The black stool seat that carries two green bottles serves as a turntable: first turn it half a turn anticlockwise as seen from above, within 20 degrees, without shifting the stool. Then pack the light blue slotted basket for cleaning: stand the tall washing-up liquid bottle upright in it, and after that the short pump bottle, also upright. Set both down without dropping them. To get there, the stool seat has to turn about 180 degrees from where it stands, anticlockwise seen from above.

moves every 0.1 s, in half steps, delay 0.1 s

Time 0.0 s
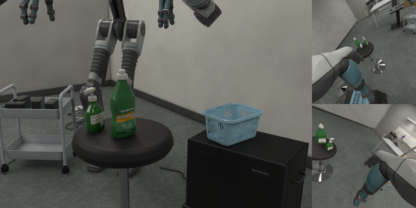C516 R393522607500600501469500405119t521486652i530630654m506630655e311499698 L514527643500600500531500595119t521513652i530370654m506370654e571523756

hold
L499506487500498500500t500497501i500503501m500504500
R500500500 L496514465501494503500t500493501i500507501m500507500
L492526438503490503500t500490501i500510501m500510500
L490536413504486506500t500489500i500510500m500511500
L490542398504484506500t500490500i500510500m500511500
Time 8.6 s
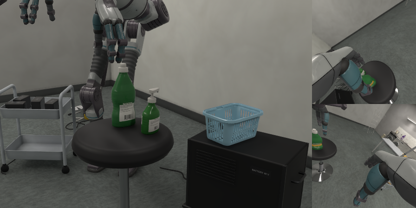C516 R393522607500600501469501405119t521486652i530630654m506630655e311500698 L469540528497600500449498586087t521495653i530389655m506388655e501519651

L553488508500506489500
L527496503
L511500500
hold
hold
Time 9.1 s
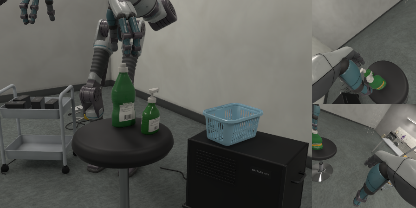C516 R393522607500600501469500405119t521486652i530630654m506630655e311500698 L475539528500600500451500587087t521495653i530389655m506388655e506519652

hold
L499526502500490500500t500497500i500502500m500503500
L499554502500482500500t500495500i500503500m500505500
L498582504500482500500i500503500e486520516
L500586500500488500500t500496500i500503500m500505500
L500586500t500496500i500503500m500505500
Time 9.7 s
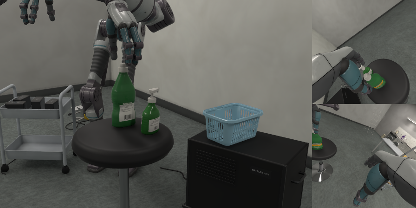C516 R393522607500600500469500405119t521486652i530630654m506630655e311500698 L475552529500600500442500581078t522491653i530392655m506393655e503522654

L498578499t500496500i500504500m500505500
L499564502t500496500i500504500m500505500
L500546500498500499500t500496500i500504500m500505500
L500524500t500496500i500504500m500506500
Lt500496500i500504500m500506500
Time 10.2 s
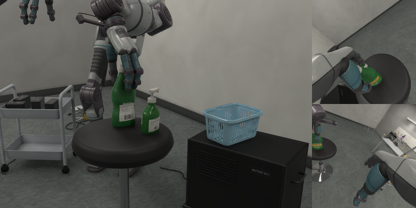C516 R393522607500600501469500405119t521486652i530630654m506630655e311500698 L474566529500600500441500581065t522485653i530398655m506402655e501525657

Lt500496500i500504500m500506500
L500500500t500496500i500505500m500506500
Lt500496500i500505500m500506500
Lt500496500i500506500m500506500
Lt500496500i500506500m500506500
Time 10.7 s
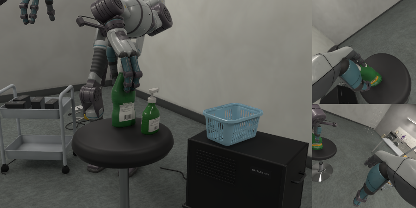C516 R393522607500600501469500405119t521486652i530630654m506630655e311500698 L474567529500600500441500581051t522479653i529405655m506411655e501526657

Lt500496500i500506500m500500499
Lt500496500i500506500
Lt500496500i500506500
Lt500495500i500501500
Lt500495500
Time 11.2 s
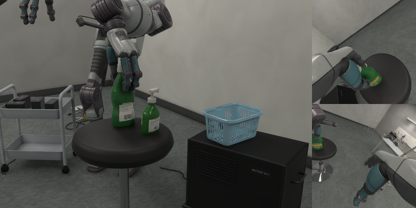C516 R393522607500600501469500405119t521486652i530630654m506630655e311500698 L474567529500600500441500581043t522474653i529412655m506411654e501526657

Lt500496499i500505499m500501500
Lt501490498i500512498m500503500
Lt501483496i500517496m500506499
L500490500t502480496i500517496
L501472503t502479495i500518495m500506498
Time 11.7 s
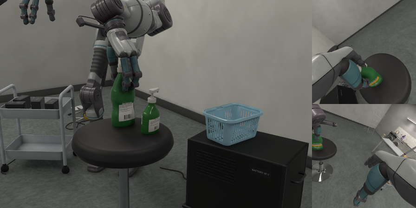C516 R393522607500600501469501405119t521486652i530630654m506630655e311500698 L474566529500600500441500581038t521472653i530414655m506414654e501526657

L514458513500504500500
L538454532500508500500t503479495
L565468557500512500500m500505499e582518542
L579488569500516500500e598524560
L586502573502518501500e603522569
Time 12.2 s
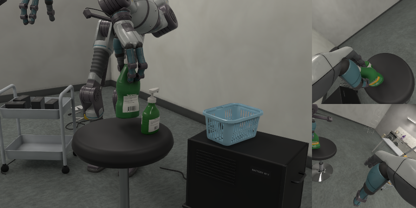C516 R393522607500600501469501405119t521486652i530630654m506630655e311499698 L485560538501600499448501585037t521471653i531414655m506415654e515529665

L585510574502518501500e601520575
L586508573503518499500e600512576
L585508574503518499500e597504577
L585508574502518501500e596496581
L587510575502516501500e595490583
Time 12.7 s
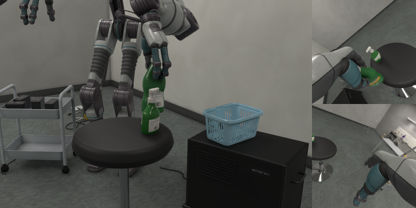C516 R393522607500600501469501405119t521486652i530630654m506630655e311500698 L504563554501600500460500592037t521471653i531414655m506415654e540532685

L587510575503516499500
L585510574503516499500
L585508574502518501500
L585508574502518501500
L585508574503518499500
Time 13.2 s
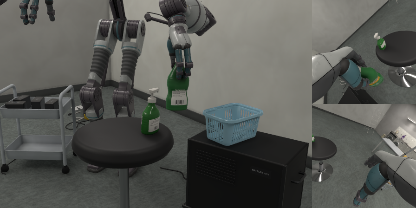C516 R393522607500600501469501405119t521486652i530630654m506630655e311500698 L525566573501600501475500597037t521471653i531414655m506415654e561527707

L585510574503518499500
L585510574503516499500
L585510574502516501500
L583508574502516501500
L583508574502518501500
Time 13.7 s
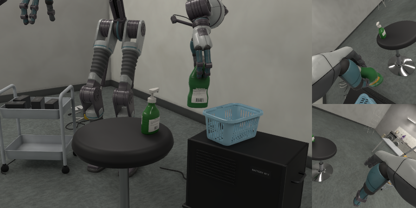C516 R393522607500600501469501405119t521486652i530630654m506630655e311500698 L549570593502600501491499600037t521471653i531414655m506415654e577517729

L583510574503518499500
L585510574501518498500
L582510571501516498500t504478495
L577508569502516501500
L565506557502514501500
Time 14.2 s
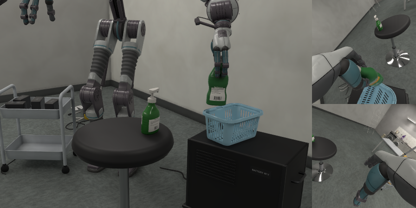C516 R393522607500600501469501405119t521486652i530630654m506630655e311500698 L569573611503600501506498600037t522471653i531414655m506415654e585506748

L551504544503510499500
L530500526
hold
L501496503500500500500
hold
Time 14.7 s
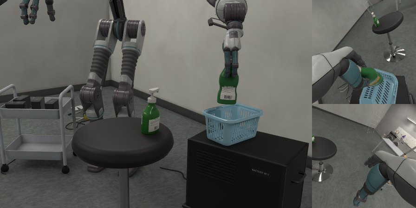C516 R393522607500600501469501405119t521486652i530630654m506630655e312500698 L577574618503600502511498599037t522471653i531414655m506415654e587503754

hold
hold
hold
hold
L498494499
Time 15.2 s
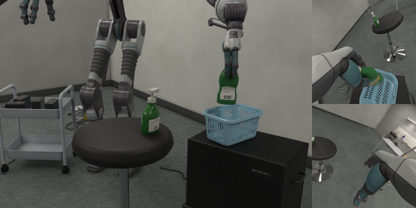C516 R393522607500600501469501405119t521486652i530630654m506630655e312500698 L577574618503600502511498599036t522471653i531414655m506415654e586503754

hold
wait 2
L500522500502502496500
L502550501503502493500
L504580502
L504590502502500496500
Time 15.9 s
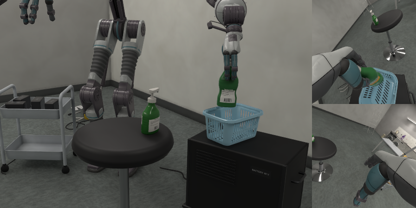C516 R393522607500600501469501405119t521486652i530630654m506630655e311500698 L577581618506600504512496599036t523471653i531414655m506415654e585505752

L501600503
L500596500
L498580499
L498558499
L499540502
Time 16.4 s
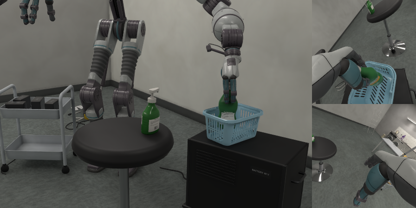C516 R393522607500600501469500405119t521486652i530630654m506630655e311500698 L577605618507600504511495599036t523471653i531414655m506415654e580514748

L500530500
L500524500
L500520500
L499512502
hold
